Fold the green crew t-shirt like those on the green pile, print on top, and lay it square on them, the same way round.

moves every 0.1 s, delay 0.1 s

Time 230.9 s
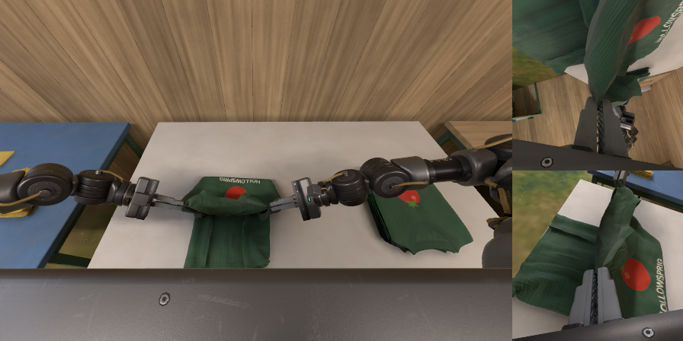C555 R512625301413550497470453583004e631569302 L443625302587549496531452582004e343560264 E500555

R499520476517489499500e495516499 L499520477516511502500
R499520477516488499500e496516499 L499519478516512502500
R500518479516488499500 L499518479516512502500
R500516481516488498500 L499517480516512502500
R500516481516488498500 L499516481516512502500
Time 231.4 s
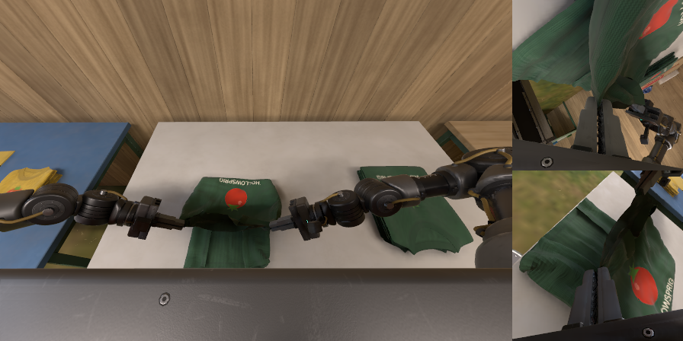C555 R511634289415553494454434559004e629577300 L442635291584553493547433558004e343562261 E500555

R499515481516488499500 L500515481516512501500
R499516481516488499500 L499516482516512501500
R499516481516488499500 L499517481516512501500
R500518481515488499500 L499518481516512502500
R500520480516488498500 L500520479516512502500
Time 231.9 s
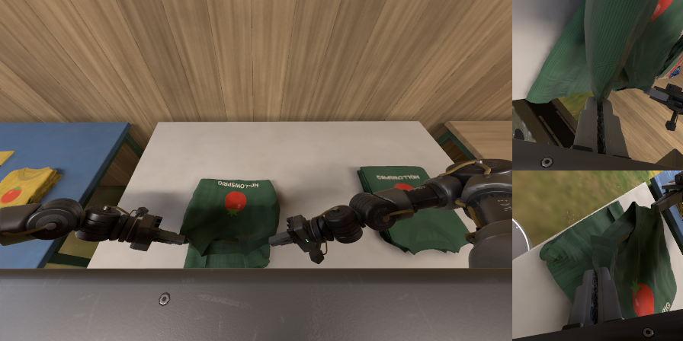C555 R511642280418557492443423528004e627586298 L442643282582557491557422527004e343565260 E500555

R500523479516488497500 L500523479516512503500
R499524478515489496500e491521494 L499525479515511504500e502508503
R500522482512491497500e492518494 L499522482512509504500
R500517486509493497500 L499517486509507503500
R500510493 L500510492505504502500
